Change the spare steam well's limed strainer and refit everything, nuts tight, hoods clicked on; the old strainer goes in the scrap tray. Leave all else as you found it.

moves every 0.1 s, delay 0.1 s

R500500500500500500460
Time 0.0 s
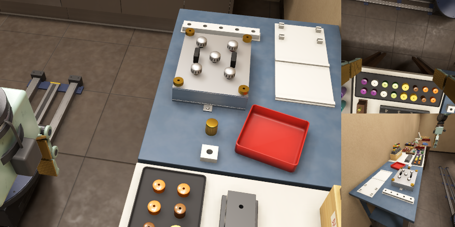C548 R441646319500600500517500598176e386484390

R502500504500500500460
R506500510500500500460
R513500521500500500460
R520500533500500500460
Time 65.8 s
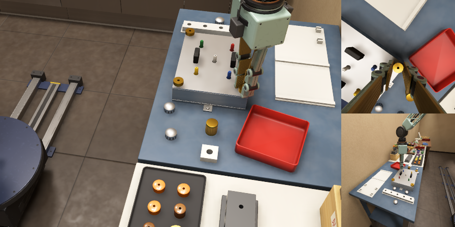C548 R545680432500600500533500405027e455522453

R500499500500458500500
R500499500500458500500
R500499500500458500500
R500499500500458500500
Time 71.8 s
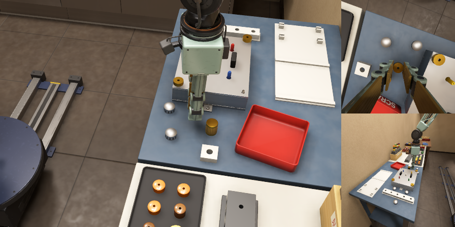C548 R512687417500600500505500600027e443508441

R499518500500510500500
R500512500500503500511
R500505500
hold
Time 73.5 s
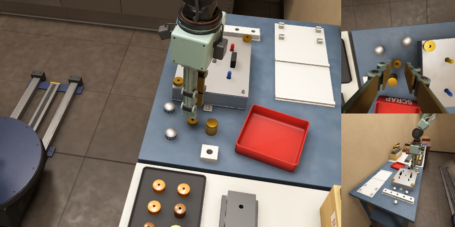C548 R511681418500600500546500589038e441504442

R496488510501541500500
R495489511501541500500
R495490512500541500500
R494492514500540501500
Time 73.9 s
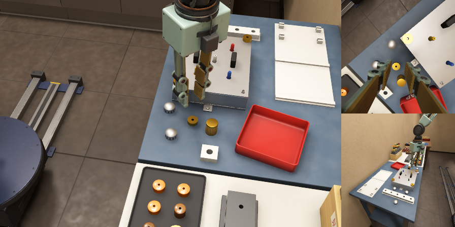C548 R509675423501600500591499541038e438498446

R494495515501540501500
R494495515501541500500
R494496515500541500500
R493498516500541501500
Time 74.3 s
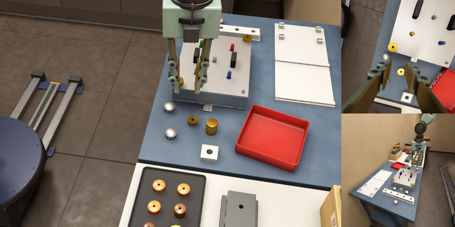C548 R507673428501600500599499490038e437495449

R494499516501541501500
R494500515501541500500
R494501515500541500500
R494505514500540500500
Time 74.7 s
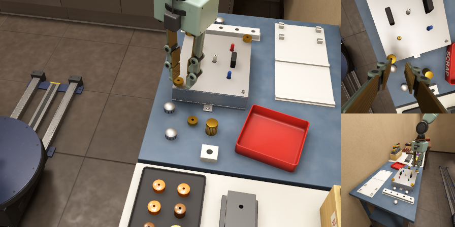C548 R505672435500600500576500435038e436493453

R495508513501539500500
R497512508501532500500
R499515503501523500500
R500515501500512501500
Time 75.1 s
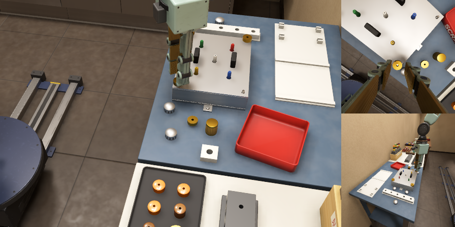C548 R503675440501600500532499405038e437493456

R500511500
R500505500500500500500
hold
hold
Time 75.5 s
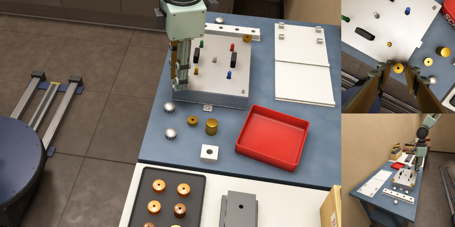C548 R503680440499600500521500402038e440497455

hold
hold
R500500500500500500476
hold
hold
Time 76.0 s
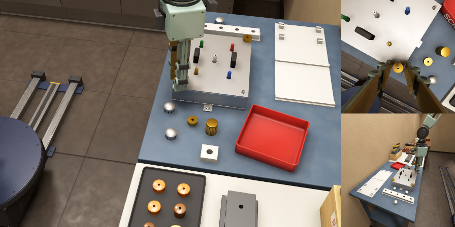C548 R502680440500600500521500402038e440497455

hold
hold
hold
R501500500500497500500
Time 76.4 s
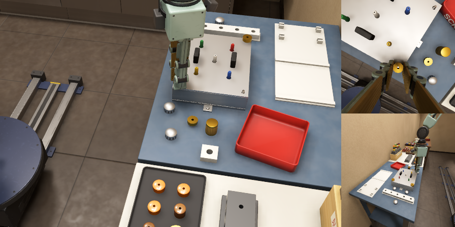C548 R502680440500600500521500402025e440497455

R501500500500483500500
R501500500500467500500
R501500500500459500500
R500500500500457500500
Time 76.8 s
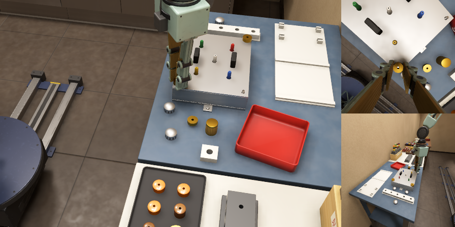C548 R502680440500600500550500413025e440497455

R500499500500457500500
R500499500500458500500
R500499500500458500500
R500499500500458500500
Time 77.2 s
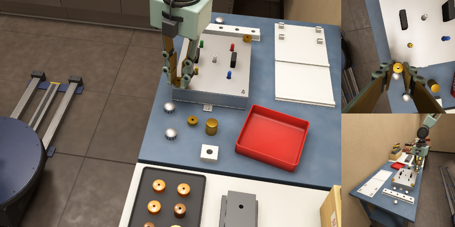C548 R503680440500600500594500465025e440497455

R500499500500458500500
R500499500500458500500
R500499500500458500500
R500499500500458500500
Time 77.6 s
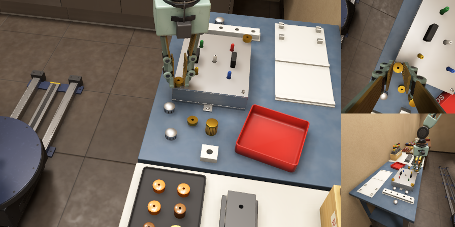C548 R503680440500600500598500518025e440497455

R500499500500458500500
R500499500500458500500
R500499500500458500500
R500499500500458500500
